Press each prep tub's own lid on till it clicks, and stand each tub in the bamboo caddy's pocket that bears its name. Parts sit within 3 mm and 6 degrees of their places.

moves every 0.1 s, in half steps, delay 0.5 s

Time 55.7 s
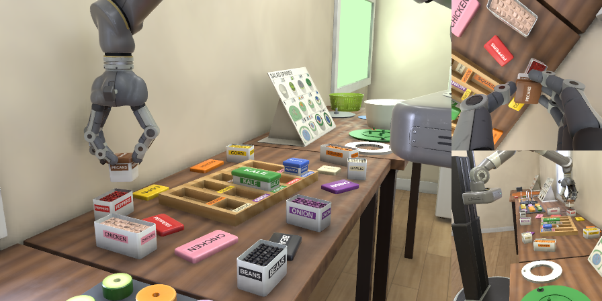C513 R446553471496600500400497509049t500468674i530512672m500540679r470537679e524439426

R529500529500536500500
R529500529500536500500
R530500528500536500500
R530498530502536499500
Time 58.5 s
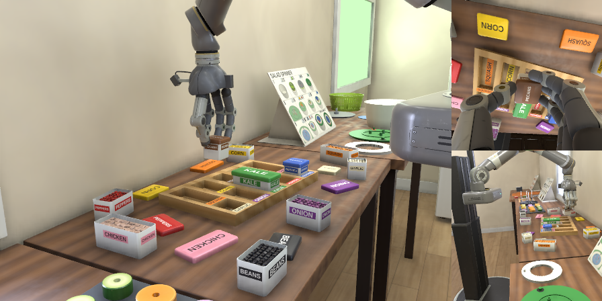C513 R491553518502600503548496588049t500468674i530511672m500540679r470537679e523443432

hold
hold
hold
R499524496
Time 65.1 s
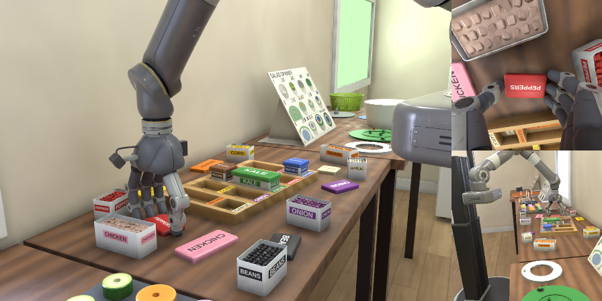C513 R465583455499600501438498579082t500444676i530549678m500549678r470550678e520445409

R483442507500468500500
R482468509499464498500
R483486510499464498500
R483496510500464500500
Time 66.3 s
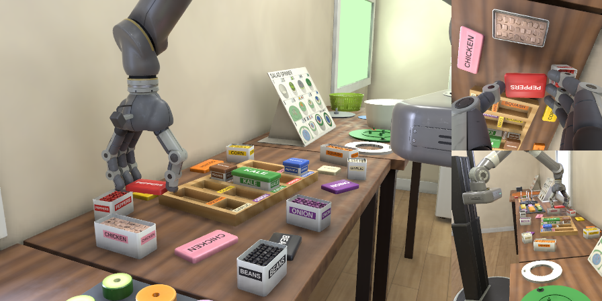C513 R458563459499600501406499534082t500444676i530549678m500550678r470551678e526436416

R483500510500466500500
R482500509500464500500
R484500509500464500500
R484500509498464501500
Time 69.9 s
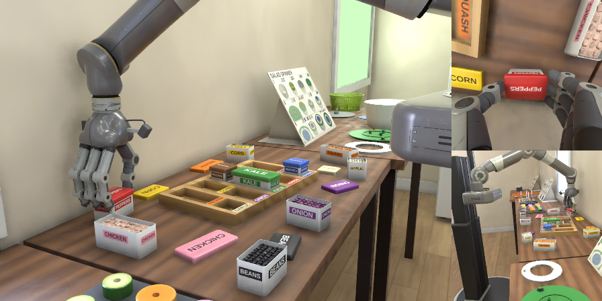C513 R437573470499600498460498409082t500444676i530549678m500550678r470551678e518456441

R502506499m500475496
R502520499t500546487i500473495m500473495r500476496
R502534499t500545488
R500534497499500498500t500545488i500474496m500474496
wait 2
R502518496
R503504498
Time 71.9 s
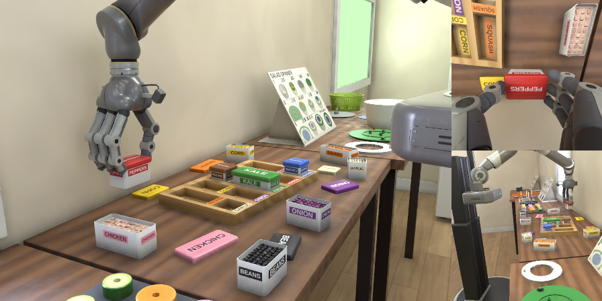C513 R450554477498600498438497422079t500447675i530548678m500549678r470549678e529436439

R564498530499534498500
R564498530499534498500e518482497
R564500530502536499500
R563500528502536499500
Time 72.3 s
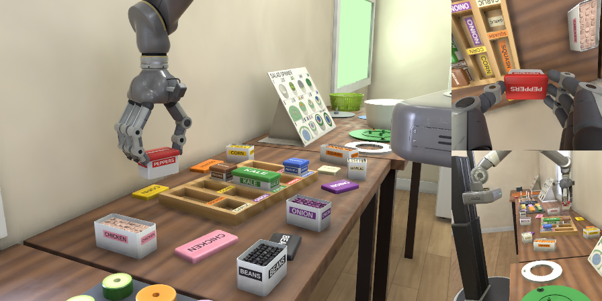C513 R464553483498600499418497442079t500447675i530548678m500549678r470549678e535429439

R563498528499534498500
R564500530499534498500
R565500531500536500500
R565498531500536500500
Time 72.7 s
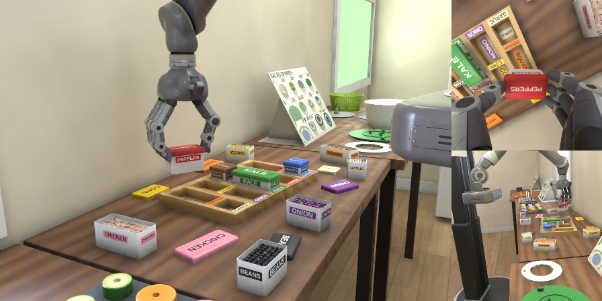C513 R479553490497600499406497467079t500447675i530548678m500549678r470549678e540424439

R564498530500536497500
R563500528500536497500
R564500530500534500500
R564498530500534500500e514492505
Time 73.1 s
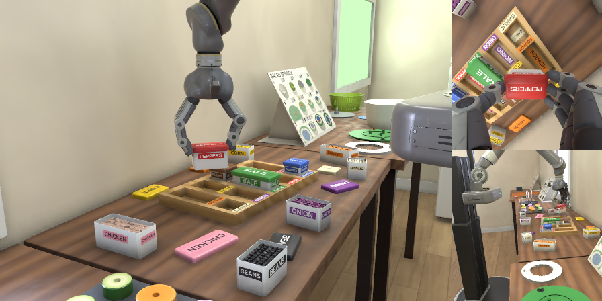C513 R493553497497600500400497494079t500447675i530548678m500549678r470549678e545420440

R565498531500536500500e510494503
R564500530500536500500
R562504531502536499500
R560510528500534497500
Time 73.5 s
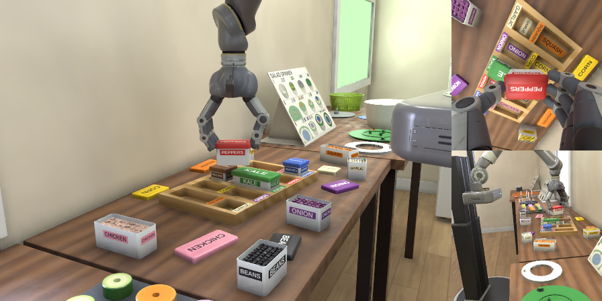C513 R507553503498600500402498522079t500447675i530548678m500549678r470549678e549418442

R548518522499526498500
R533524515500518500500
R519516509
R504504502500502500500
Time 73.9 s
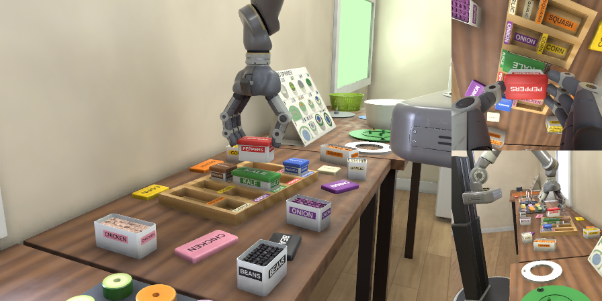C513 R521553510497600501412497548079t500447675i530548678m500549678r470549678e551416443

R500498500
hold
R500502500
R500524500
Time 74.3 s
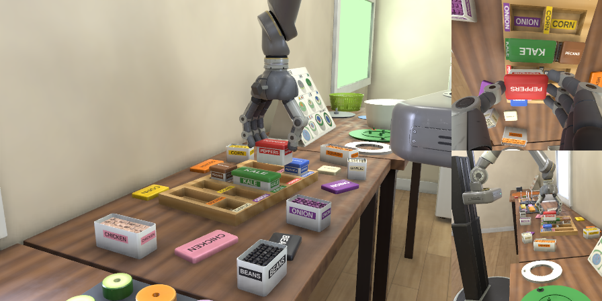C513 R531558515498600501423498563079t500447675i530548678m500549678r470549678e551418447

R501546502500502500500
R501550502
R500540500
R500534497
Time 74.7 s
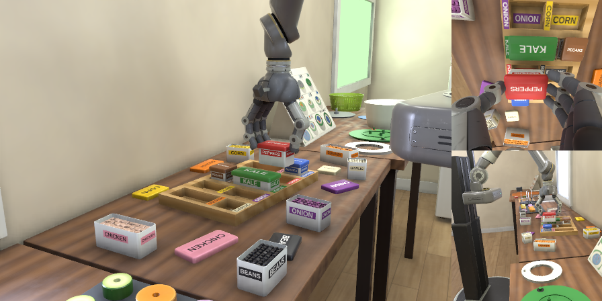C513 R531558515498600501423498564079t500447675i530548678m500549678r470549678e551418447

R500532500t500535493i500480498m500480498r500482498
R500520500t500512499i500493500m500493500r500494500
Rt500499500i500501500m500501500r500501500
Rt500498500i500502500m500502500r500502500
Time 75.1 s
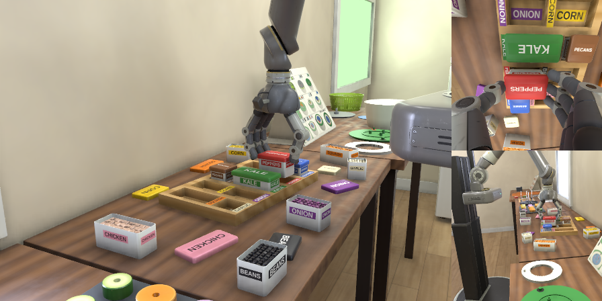C513 R531567515498600501423498564079t500447675i530548678m500549678r470549678e547423452

Rt500497500i500503500m500503500r500503500
Rt500497500i500504500m500504500r500504500
Rt500496500i500505500m500504500r500505500
Rt500498500r500503500
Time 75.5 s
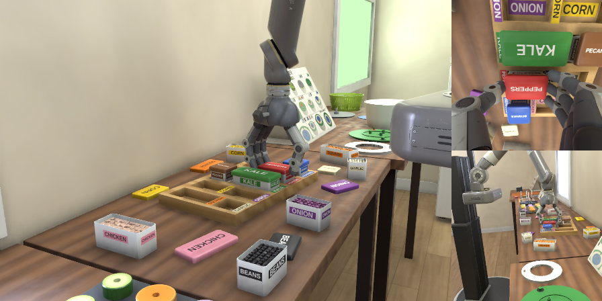C513 R531573515498600501423498564080t500446675i530549678m500550678r470550678e546426455

hold
hold
hold
Rt500500501
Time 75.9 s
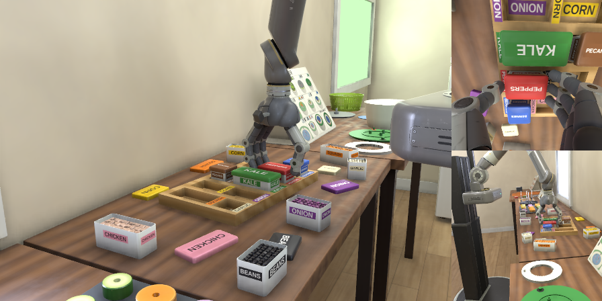C513 R531572515498600501423498564087t500443675i530553678m500554678r470554678e546426455

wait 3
R500484500e501492487
R498468494e505482476
R489460471500496500500e510472463
R477464445500492500500t500504500i500496500m500496500r500496500e509468448
R472478424500490500500t500512500i500488500m500488500r500488500
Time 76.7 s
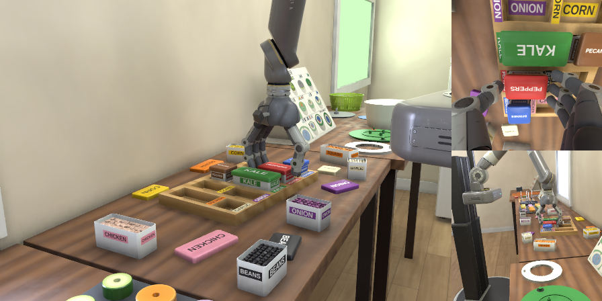C513 R531572515498600501423498564091t500441676i530556678m500556678r470556678e546426455

R469494411500488500500i500488500m500488500r500488500
R471500407499488498500t500511500i500490500m500490500r500490500
R476500406499488498500t500504500
R482500404500490500500t500505500i500497500m500497500r500497500
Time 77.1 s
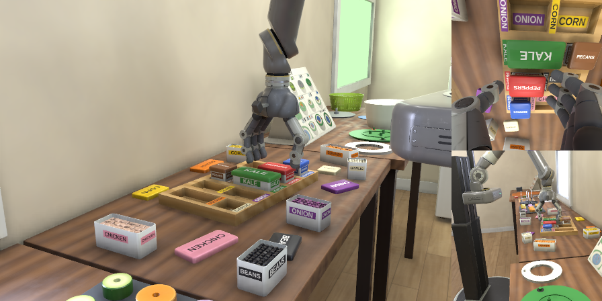C513 R529565509498600501421497562090t500442676i530555678m500555678r470555678e548420447

R486500403500490500500t500508498i500496499m500496499r500496499
R489500404499490498500t500503500i500499500m500499500r500499500
R491500403499490498500
R495500402500490500500
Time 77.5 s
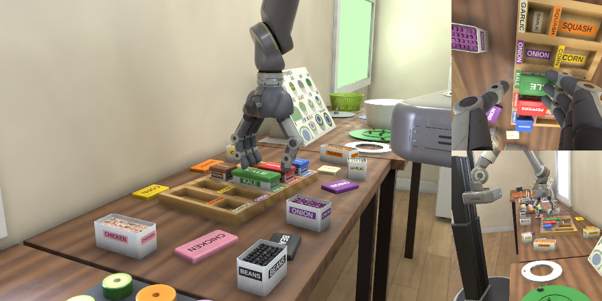C513 R522564488498600501416498554066t500453676i530543678m500543678r470543678e550415435

R501500400497490500500t500499500e518486450
R505500402497492500500
R509502404500492500500
R513506406500490500500
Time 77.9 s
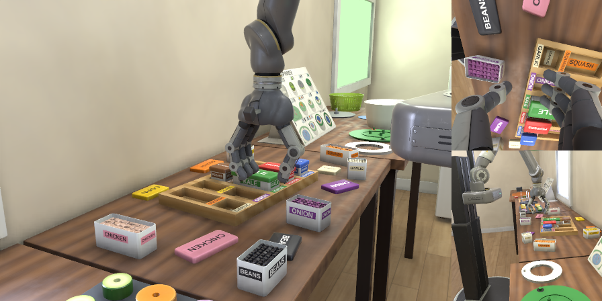C513 R520564467498600502412498548060t500457676i530541678m500541678r470541678e553411424

R518512413499492498500
R514518435497494500500
R511522457498496501500
R506514478
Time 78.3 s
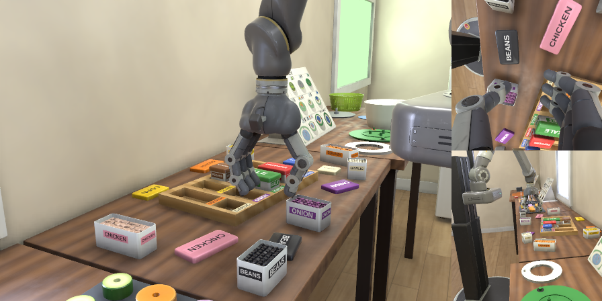C513 R521564445498600501409498542061t500457676i530541678m500541678r470541678e557408413

hold
hold
hold
hold
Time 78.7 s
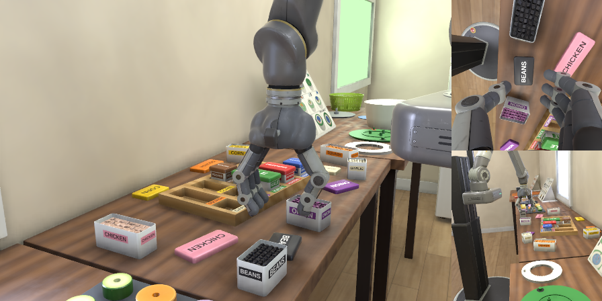C513 R524568430498600501407498537061t500457676i530541678m500541678r470541678e558408407

hold
R500520500499498498500
R500544500
R498556501
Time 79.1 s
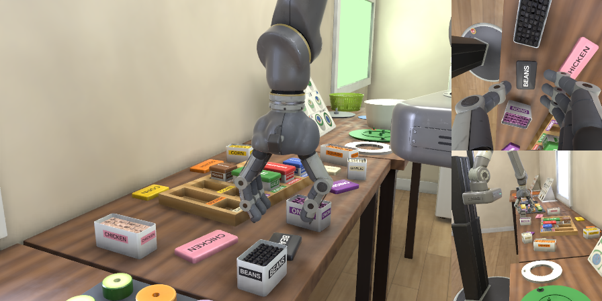C513 R524568429498600501407498537061t500457676i530541678m500541678r470541678e558408407

R500556503
R501544502
R500530500t500504500i500496500m500496500r500496500
R500516500t500512500i500488500m500488500r500488500
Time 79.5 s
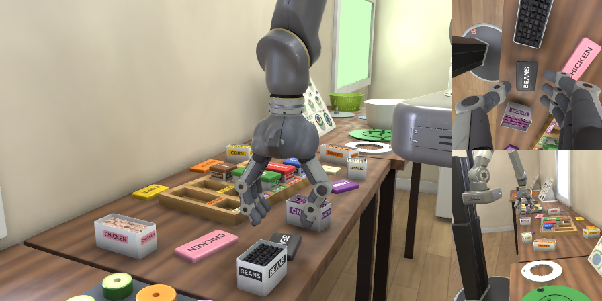C513 R524573428499600500407499536061t500457676i530541678m500541678r470541678e553411410

Ri500488500m500488500
Rt500512500i500488500m500489500r500488500
Rt500501500i500499500m500499500r500499500
Rt500505499i500499499m500499499r500499499
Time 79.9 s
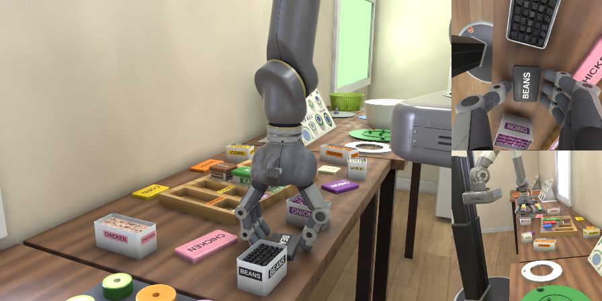C513 R524583429499600500407499536061t500457676i530541678m500541678r470541678e543417417

Rt500507498i500499499m500499499r500499499
R498508501
R497494500
R496472498
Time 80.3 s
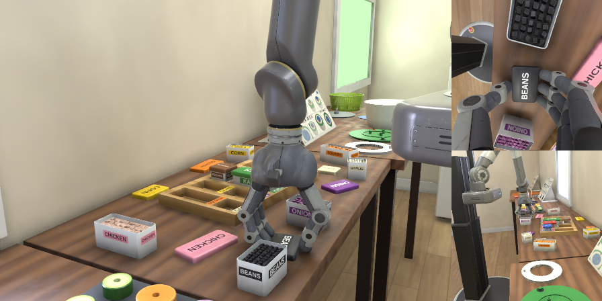C513 R524583429499600500407500536052t500458676i530533678m500533678r470533678e543417417

R495440489501502502500
R489420475501504502500e577450449
R476426451500510500500e572458457
R465442432500514497500e552476457
R460468415500518497500
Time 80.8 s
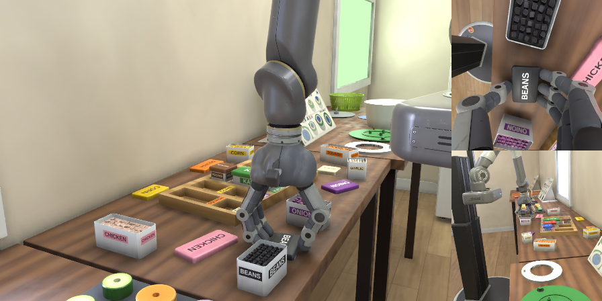C513 R523580429499600500407499536052t500459676i530534678m500534678r470534678e546416415

R464492410499520498500
R473510423499514498500
R483514446499510498500
R493510473
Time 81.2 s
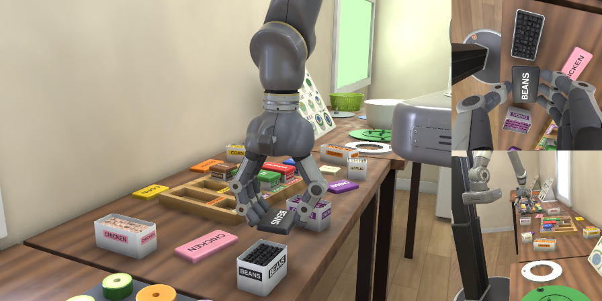C513 R519565419499600500409499542052t500459676i530534678m500534678r470534678e561407404

hold
R500500500
hold
R500502500
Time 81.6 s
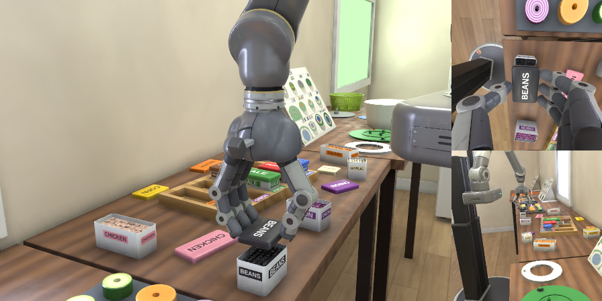C513 R512565402500600500415500553052t500459676i530534678m500534678r470534678e559410394

R500514503
R498526504
R498528501500502500500
R500526500501502502500
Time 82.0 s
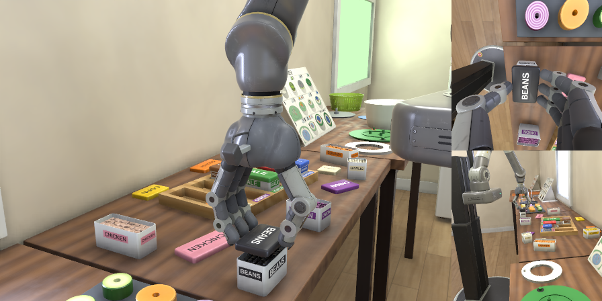C513 R512566401500600500415500553052t500459676i530534678m500534678r470534678e559410393

R503520500502500506500
R503512500504500509500
R503508500505500506500
R500506500
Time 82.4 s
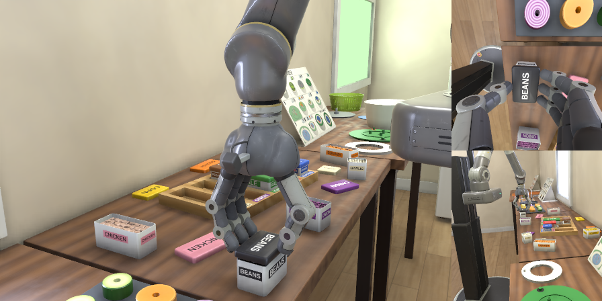C513 R512571401500600500416500554052t500459676i530534678m500534678r470534678e554413393

hold
hold
hold
Rt500508499i500494499m500494499r500495499
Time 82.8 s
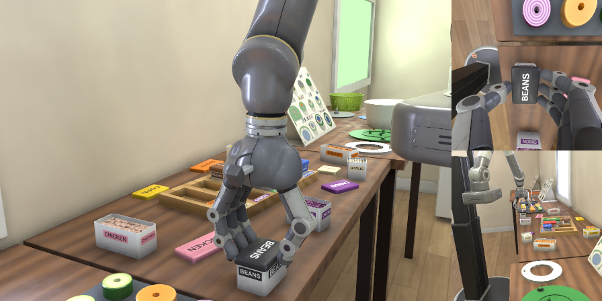C513 R512573401496600502416495554052t500459676i530534678m500534678r470534678e554413392

R501504502t500522495i500488497m500487497r500488497
Rt500536488i500480495m500480495r500481495
Rt500543483i500476493m500476493r500477493
R502506499
R502520499
R501532502
R500532500i500477493m500477493r500478494
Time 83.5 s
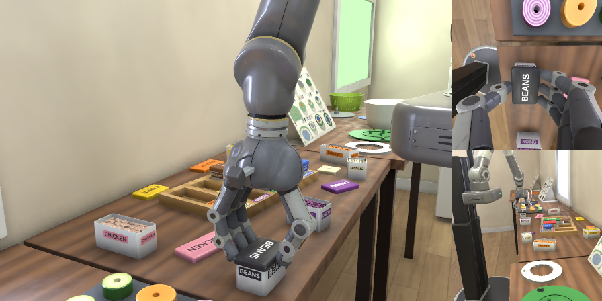C513 R512573401496600503416495554049t500460675i530533678m500533678r470533677e554414392

hold
hold
hold
R500514500
R501498502
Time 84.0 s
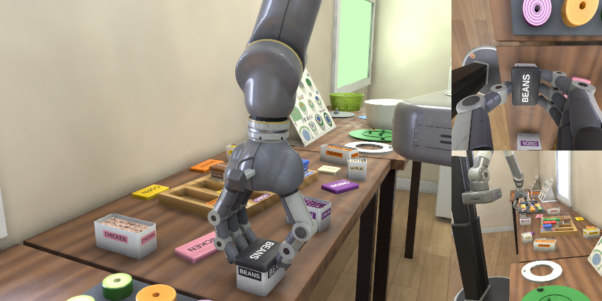C513 R512575401495600503416494554049t500461675i530533677m500533677r470533677e552414392

R501476504500498500500
R501452512500496500500
R501428532500490500500
R500420554499484498500
R500434577499476498500
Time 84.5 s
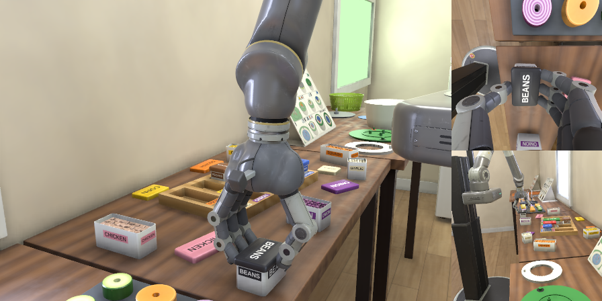C513 R512574401495600503416494554049t500461675i530533677m500533677r470533677e553414392

R500454594502470499500
R499474600502468499500
R499486603500466500500
R500496604500466500500
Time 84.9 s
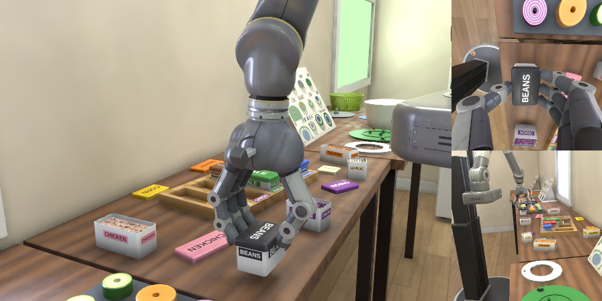C513 R512563406495600502413494549049t500461675i530533677m500533677r470533677e565406398

R501500606502466499500
R499500607503466500500
R498500606503466500500e480510544
R499498607502466499500e480512547
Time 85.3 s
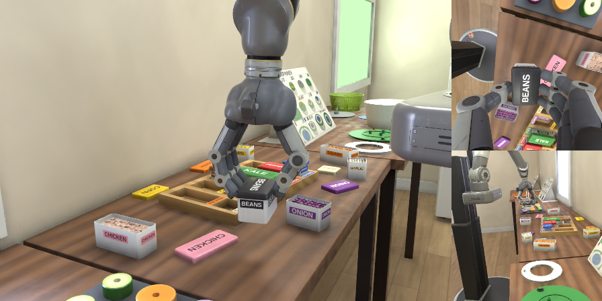C513 R512554424495600501405495531049t500461675i530533677m500533677r470533677e568403408

R500500604500466500500e482514553
R500500604501466502500e483516555
R501500606501466502500e484518556
R501498606502466499500
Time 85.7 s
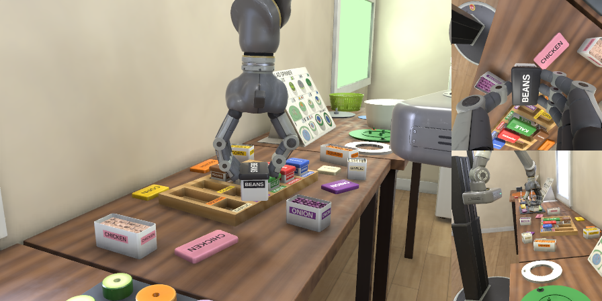C513 R512554447495600500400495504049t500461675i530533677m500533677r470533677e565404419

R498498606502466499500
R498500606501466502500
R501500606501466502500
R501498606500466500500
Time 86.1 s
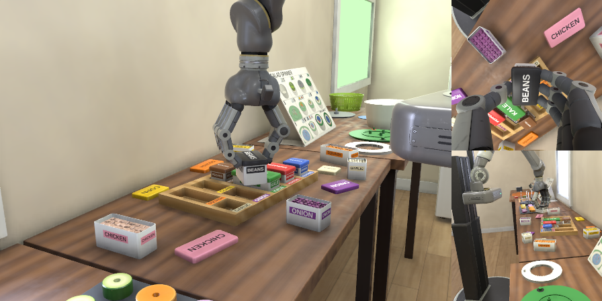C513 R511553474495600498403494475049t500461675i530533677m500533677r470533677e560408434

R499500603500466500500
R499506603501466502500
R501512599503468500500
R501518576503476500500
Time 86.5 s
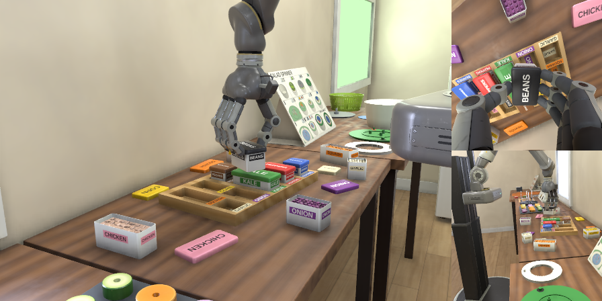C513 R511554498495600497413495450049t500461675i530533677m500533677r470533677e558414449

R499522550501484502500
R499514523501492502500
hold
hold
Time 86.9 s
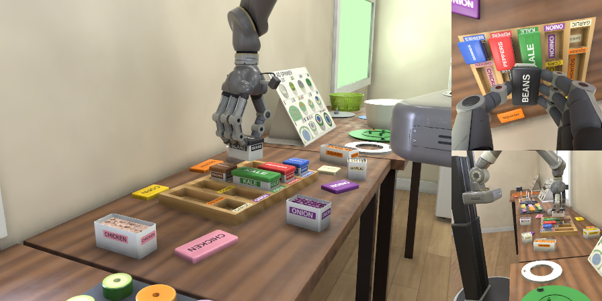C513 R511554521496600496430495429049t500461675i530533677m500533677r470533677e557423463

R499498498
hold
hold
R502520499
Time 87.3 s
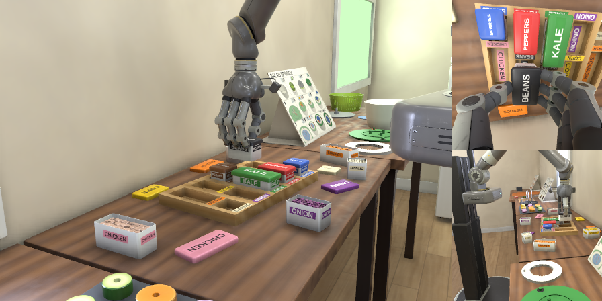C513 R511558531497600496438494422049t500461675i530533677m500533677r470533677e556427469

R503542500e484524512
R501548502
R498540501500500500500
R500534500
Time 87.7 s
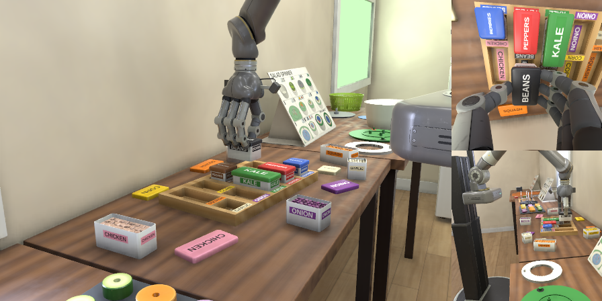C513 R511558530496600496438495422049t500461675i530533677m500533677r470533677e556427469

R500528500t500532490i500483496m500482496r500483496
R502516499t500511498i500494499m500494499r500494499
Rt500499500i500501500m500501500r500501500
Rt500498500i500502500m500502500r500502500
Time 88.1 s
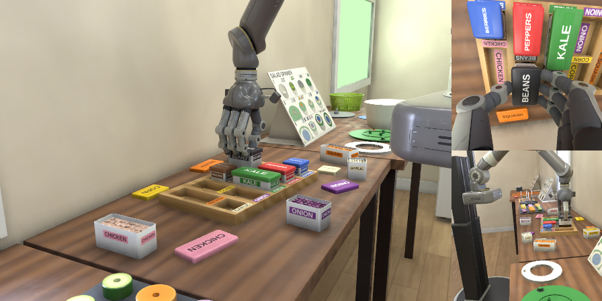C513 R511567531497600496437495422049t500461675i530533677m500533677r470533677e553432472

Ri500502500m500502500r500502500
hold
hold
Ri500502500
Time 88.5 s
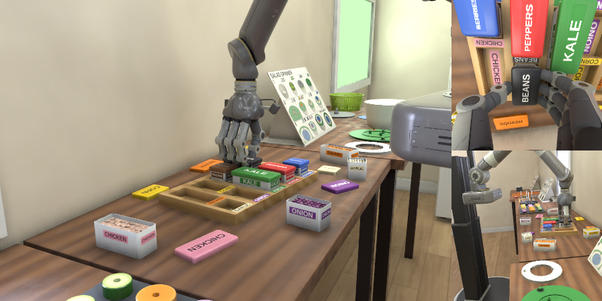C513 R511571531496600496438494422050t500460675i530533677m500533677r470534677e552434473

Rm500502500r500502500
Rt500501499
R498500497
Ri500502500
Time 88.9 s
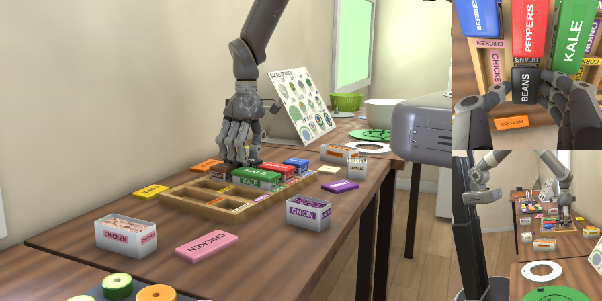C513 R511571531496600496437494422054t500457675i530535677m500535677r470535677e553434473

R499498498
R500492500t500501500m500502500r500502500
R500476500
R494464499t500496500i500507500m500506500r500507500
R464468484500498500500t500486501i500515501m500515501r500515501
R429478468500496497500t500484502i500518501m500518501r500517501
R408490459500494497500t500488501
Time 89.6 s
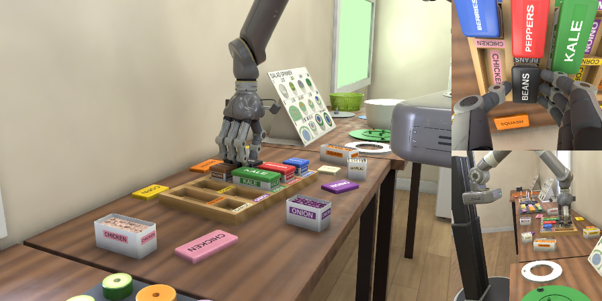C513 R512571531496600496437495422054t500458674i530535677m500536677r470536677e553434473

R401498456502494499500
R404502457502494499500t500497500r500503500e448526469
R401500456502494499500
R400500455502494499500
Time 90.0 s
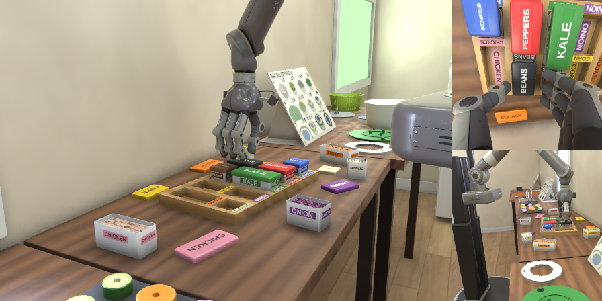C513 R506565528496600496438495421071t500451675i530546678m500546678r470546678e551432469

R401502456503494500500
R402506455501494502500
R408510456501496502500
R428518466501496502500
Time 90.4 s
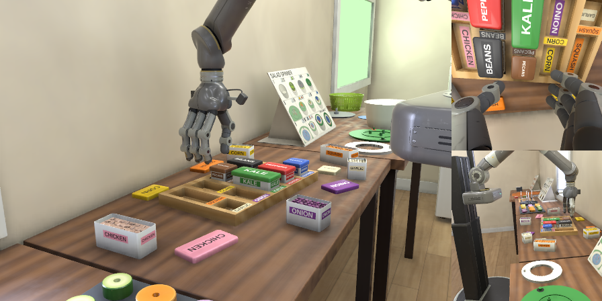C513 R485564519498600497442497419089t500443676i530555678m500555678r470555678e540438462

R452524478
R477516492500498500500
R494504499
hold
